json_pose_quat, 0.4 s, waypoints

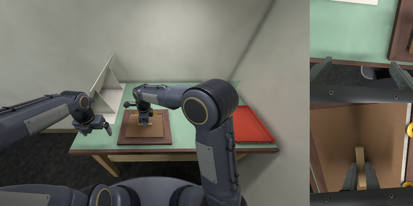R 425 56 902, -7 0 -100, 100 1 -7, 14. L 332 278 958, 0 0 -100, 1 -100 0, 110. Base. Head 0 46. Camera 53 1 1459, 70 0 -72, 0 -100 0
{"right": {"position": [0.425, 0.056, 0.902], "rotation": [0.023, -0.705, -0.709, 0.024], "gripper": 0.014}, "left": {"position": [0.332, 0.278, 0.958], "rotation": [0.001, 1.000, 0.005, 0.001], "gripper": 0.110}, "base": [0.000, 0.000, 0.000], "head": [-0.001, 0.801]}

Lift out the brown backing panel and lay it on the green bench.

{"right": {"position": [0.420, 0.034, 0.921], "rotation": [0.024, -0.754, -0.656, 0.023], "gripper": 0.000}, "left": {"position": [0.339, 0.261, 0.957], "rotation": [0.000, 1.000, 0.003, 0.001]}, "base": [0.000, -0.001, 0.000], "head": [0.002, 0.800]}
